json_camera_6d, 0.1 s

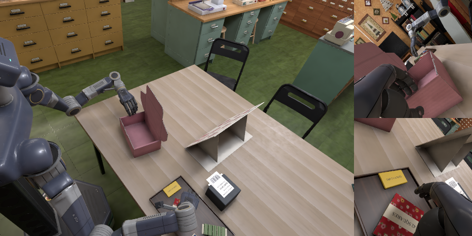R 23 393 926, -11 69 71, 28 -67 69, 96, tips 15 -17 120, 21 111 122, 4 111 123, -12 112 119, -28 109 99. L -283 -29 1263, 28 90 33, -45 -18 88, 30, tips 15 -24 125, 21 -69 125, 4 -69 125, -12 -70 122, -27 -72 110. Base. Camera 992, 11 -69 -71
{"right": {"position": [0.023, 0.393, 0.926], "rotation": [-0.953, -0.280, 0.118, 0.282, -0.665, 0.691], "gripper": 0.096, "thumb": [0.015, -0.017, 0.120], "index": [0.021, 0.111, 0.122], "middle": [0.004, 0.111, 0.123], "ring": [-0.012, 0.112, 0.119], "little": [-0.028, 0.109, 0.099]}, "left": {"position": [-0.283, -0.029, 1.263], "rotation": [-0.848, 0.394, -0.353, -0.447, -0.177, 0.877], "gripper": 0.030, "thumb": [0.015, -0.024, 0.125], "index": [0.021, -0.069, 0.125], "middle": [0.004, -0.069, 0.125], "ring": [-0.012, -0.070, 0.122], "little": [-0.027, -0.072, 0.110]}, "base": [0.000, 0.000, 0.000]}

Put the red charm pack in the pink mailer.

{"right": {"position": [0.022, 0.408, 0.944], "rotation": [-0.952, -0.281, 0.117, 0.281, -0.665, 0.692], "gripper": 0.096, "thumb": [0.015, -0.017, 0.120], "index": [0.021, 0.111, 0.122], "middle": [0.004, 0.111, 0.123], "ring": [-0.012, 0.112, 0.119], "little": [-0.028, 0.109, 0.098]}, "left": {"position": [-0.283, -0.027, 1.266], "rotation": [-0.848, 0.392, -0.356, -0.451, -0.182, 0.874], "gripper": 0.027, "thumb": [0.015, -0.024, 0.125], "index": [0.021, -0.065, 0.124], "middle": [0.004, -0.068, 0.125], "ring": [-0.012, -0.069, 0.122], "little": [-0.027, -0.072, 0.110]}, "base": [0.000, 0.000, 0.000]}
